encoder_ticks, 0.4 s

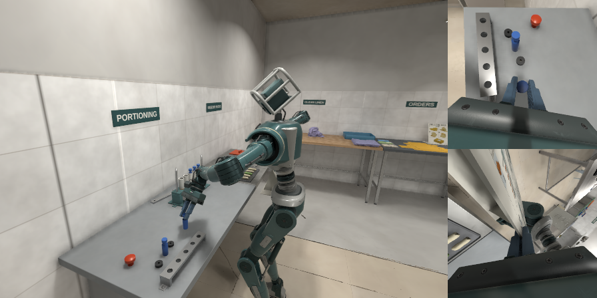R joints 58 121 -87 119 -51 92 -92, 108 -409 188, -40 61 -68, -87 -1 50, 2. L joints 75 84 -103 128 41 -88 -57, 341 458 105, 19 55 -82, 94 -33 0, 21. Torso joints 426. Base. Camera -157 1169 638, 38 -89 -25, -92 -40 1
2707,3421,1056,3398,1470,3093,1004,2,2906,3009,881,3502,2510,1043,1404,21,426,0,0,2048

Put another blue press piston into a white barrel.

2707,3422,1058,3398,1471,3096,1006,0,2977,2907,933,3547,2561,988,1284,17,425,0,0,2048
